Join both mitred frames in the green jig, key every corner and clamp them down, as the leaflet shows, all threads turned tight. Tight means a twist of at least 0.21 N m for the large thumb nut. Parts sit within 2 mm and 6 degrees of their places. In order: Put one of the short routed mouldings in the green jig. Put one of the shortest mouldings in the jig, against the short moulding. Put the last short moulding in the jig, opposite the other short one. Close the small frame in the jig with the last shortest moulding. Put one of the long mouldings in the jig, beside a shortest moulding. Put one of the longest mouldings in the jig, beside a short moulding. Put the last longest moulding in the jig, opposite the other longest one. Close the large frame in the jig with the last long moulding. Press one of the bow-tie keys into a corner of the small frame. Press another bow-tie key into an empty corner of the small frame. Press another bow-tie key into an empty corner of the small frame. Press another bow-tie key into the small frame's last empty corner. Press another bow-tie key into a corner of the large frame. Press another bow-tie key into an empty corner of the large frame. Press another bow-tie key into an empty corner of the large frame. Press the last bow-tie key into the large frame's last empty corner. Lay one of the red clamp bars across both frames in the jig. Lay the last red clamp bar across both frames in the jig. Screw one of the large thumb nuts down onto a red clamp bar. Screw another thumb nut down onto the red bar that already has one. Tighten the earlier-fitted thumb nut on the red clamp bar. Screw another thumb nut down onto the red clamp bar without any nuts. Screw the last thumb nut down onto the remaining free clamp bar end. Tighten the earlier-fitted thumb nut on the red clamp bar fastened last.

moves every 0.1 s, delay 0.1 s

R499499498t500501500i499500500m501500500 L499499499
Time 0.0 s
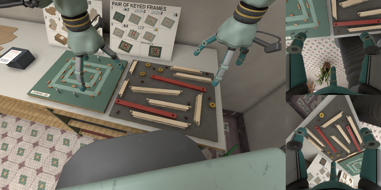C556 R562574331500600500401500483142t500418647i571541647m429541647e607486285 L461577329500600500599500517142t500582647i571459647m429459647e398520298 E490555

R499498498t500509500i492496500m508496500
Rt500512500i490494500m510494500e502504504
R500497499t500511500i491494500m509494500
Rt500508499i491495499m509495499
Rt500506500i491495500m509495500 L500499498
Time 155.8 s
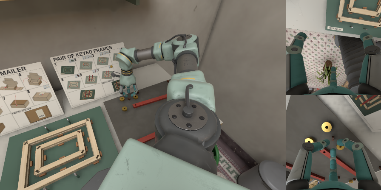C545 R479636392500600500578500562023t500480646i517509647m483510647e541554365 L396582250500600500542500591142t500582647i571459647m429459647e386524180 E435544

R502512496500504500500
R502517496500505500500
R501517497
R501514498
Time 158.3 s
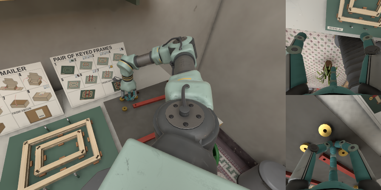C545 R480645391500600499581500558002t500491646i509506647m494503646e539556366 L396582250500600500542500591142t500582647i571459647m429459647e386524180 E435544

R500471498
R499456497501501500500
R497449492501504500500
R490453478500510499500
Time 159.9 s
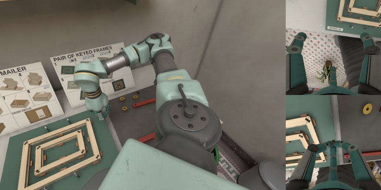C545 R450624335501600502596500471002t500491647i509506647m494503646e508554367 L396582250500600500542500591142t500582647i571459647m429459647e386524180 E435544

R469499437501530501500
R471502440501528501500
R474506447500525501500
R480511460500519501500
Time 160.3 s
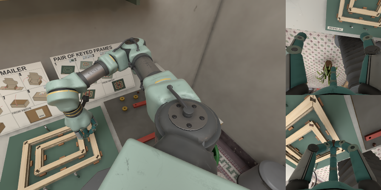C545 R440624315501600504581501441002t500491647i509506647m494503646e486559362 L396582250500600500542500591142t500582647i571459647m429459647e386524180 E435544

R488514474500513500500
R494511486i492492495m506497497
R498506493500503500500
hold
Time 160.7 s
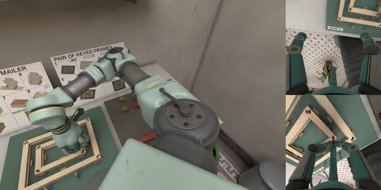C545 R435629306502600504571501430002t500491647i509506647m494503646e479563358 L396582250500600500542500591142t500582647i571459647m429459647e387524180 E435544

R501500499
hold
hold
hold
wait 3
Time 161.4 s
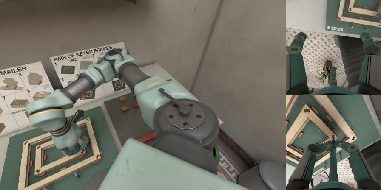C545 R435629306501600503571501429002t500491647i509506647m494504646e479563358 L396582250500600500542500591142t500582647i571459647m429459647e386524180 E435544

hold
Rm505498497
R501499499
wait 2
R501506499500501500500
R501513499501501501500
R501518499
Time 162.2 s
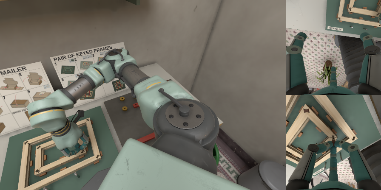C545 R435631306501600504570502429002t500491647i509506647m494504646e479565358 L396582250500600500542500591142t500582647i571459647m429459647e386524180 E435544

R501517499501501501500
R501512499
Ri492491494m504497498
hold
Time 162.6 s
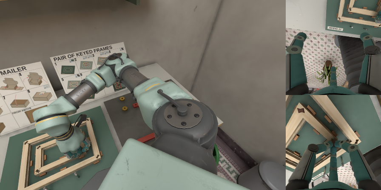C545 R435636306501600504570503428002t500491647i509505647m494504646e479568357 L396582250500600500542500591142t500582647i571459647m429459647e386524180 E435544

hold
R501499499
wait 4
R500500499
R500501499500499499500
R500502499500497499500
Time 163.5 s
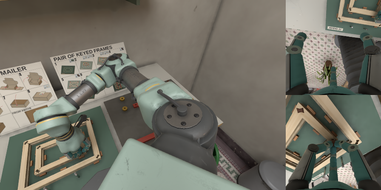C545 R435636306501600504570503428002t500490647i509505647m494503646e479568357 L396582250500600500542500591142t500582647i571459647m429459647e386524180 E435544

R500502499
R501501499500501500500
R502500498500505500500
R502499499500502500500
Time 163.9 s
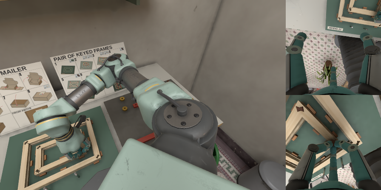C545 R435637306502600504570502429002t500490647i509505647m494503646e479569357 L396582250500600500542500591142t500582647i571459647m429459647e387524180 E435544

R502499500500497500500
R501499499500499500500
R500500498500504500500t501508496i492492495m504498498
R500500498500504500500
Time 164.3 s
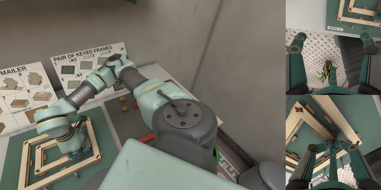C545 R435637306502600504570502429002t500490647i509505647m494503646e479569357 L396582250500600500542500591142t500582647i571459647m429459647e387524180 E435544

R500500499500499500500
R501500500
hold
hold
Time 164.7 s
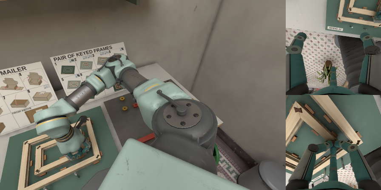C545 R435638306502600504570502428002t500491647i509505647m494504646e479569357 L396582250500600500542500591142t500582647i571459647m429459647e386524180 E435544

hold
hold
Rt500504498i496496498m502499499
R501499499t500499500i499500500m501500500
Rt500498500i501501500m499501500
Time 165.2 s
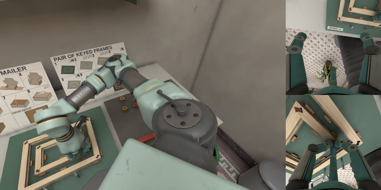C545 R435638306502600504570502429003t500490647i509506647m493504647e479569357 L396582250500600500542500591142t500582647i571459647m429459647e386524180 E435544

Rt500497500i503501500m497501500
Rt500497500i504502500m496502500
Rt500492500i508504500m492505500
Rt500491500i509505500m492505500
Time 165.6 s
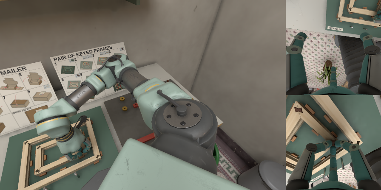C545 R435638306502600504570502429011t500486647i513508647m490505646e479569357 L396582250500600500542500591142t500582647i571459647m429459647e386524180 E435544

Rt500491500i506503500m492505501
Rt500498500i501500500m493504501
Rt500501500i499499500m497502500
Rm500501500
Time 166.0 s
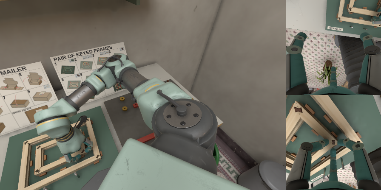C545 R435638306502600504570502429026t500479647i518510647m482510647e479569357 L396582250500600500542500591142t500582647i571459647m429459647e387524180 E435544

R501498499t500502500m501499500
R501495500t500501500m501499500
R501490502
R503488508499500501500
R505489516497500501500
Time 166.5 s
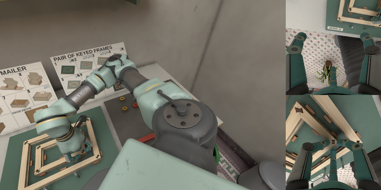C545 R435636306502600504570502429023t500481647i517510647m482510647e480568358 L396582250500600500542500591142t500582647i571459647m429459647e387524180 E435544

R506494518496500501500
R505499514
R503504507
R502506502
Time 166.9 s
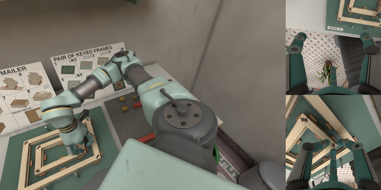C545 R437635312501600500570500429023t500481647i517510647m483510647e486567360 L396582250500600500542500591142t500582647i571459647m429459647e386524180 E435544

R501507500
R501506499
R501504499
hold
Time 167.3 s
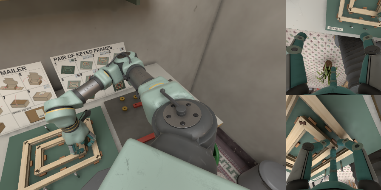C545 R437637312501600500570500429023t500481647i517510647m483510646e487568360 L396582250500600500542500591142t500582647i571459647m429459647e387524180 E435544

hold
hold
R502489501
R504477505500502500500m500501501
R511469518500507501500
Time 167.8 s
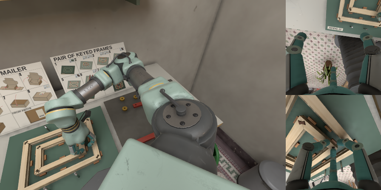C545 R437636313501600500570500428023t500481647i517510647m483510646e487567361 L396582250500600500542500591142t500582647i571459647m429459647e386524180 E435544

R520470531500512500500
R528478545501516500500
R532486551500518500500
R534493556500520500500
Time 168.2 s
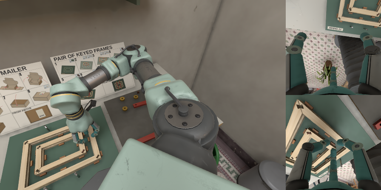C545 R444627324500600500559500420023t500481647i517510647m483510647e502561366 L396582250500600500542500591142t500582647i571459647m429459647e387524180 E435544

R534497557500521500500
R534499557501521500500
R535499557501521500500
R535498557501520500500
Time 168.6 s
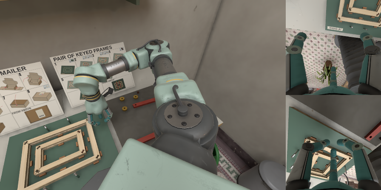C545 R455627343500600500538500408023t500481647i517510647m483510647e523558368 L396582250500600500542500591142t500582647i571459647m429459647e386524180 E435544

R535498557500520500500
R535498557500520500500
R534498557500521500500
R534498557501521500500
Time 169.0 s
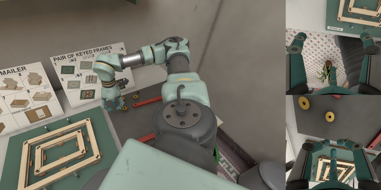C545 R466627363500600500515500401023t500481647i517510647m483510647e538555366 L396582250500600500542500591142t500582647i571459647m429459647e386524180 E435544

R535498556501521499500
R535498557501521500500
R534498556501520500500
R534500555501520500500
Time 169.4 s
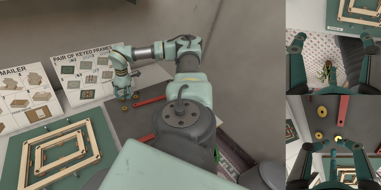C545 R478626383500600500490500401023t500481647i517510647m483510647e546553364 L396582250500600500542500591142t500582647i571459647m429459647e386524180 E435544

R532504551501518500500
R528509545501517500500
R523515537501514500500
R516518525500509500500
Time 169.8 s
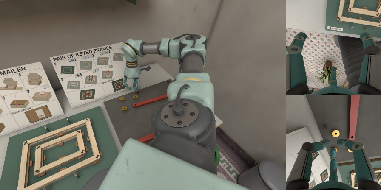C545 R488629400500600500469500405023t500481647i517510647m483510647e546554364 L396582250500600500542500591142t500582647i571459647m429459647e386524180 E435544

R509518514500505500500
R504513505
R502507501501501500500
R501502499
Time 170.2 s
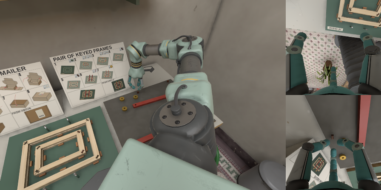C545 R491635406500600500463500407023t500481647i517510647m483510647e545555364 L395582250500600500542500591142t500582647i571459647m429459647e386524180 E435544

hold
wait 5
R500498498
hold
R500498498
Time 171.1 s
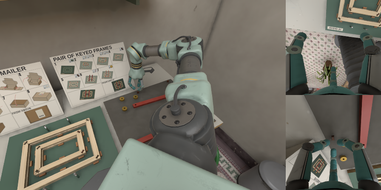C545 R491635406500600500463500407023t500481647i517510647m483510647e545555364 L396582250500600500542500591142t500582647i571459647m429459647e386524180 E435544

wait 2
R499505499500498500500
R499512499500495500500
R499518499500495500500
R499519500500496500500e489504503
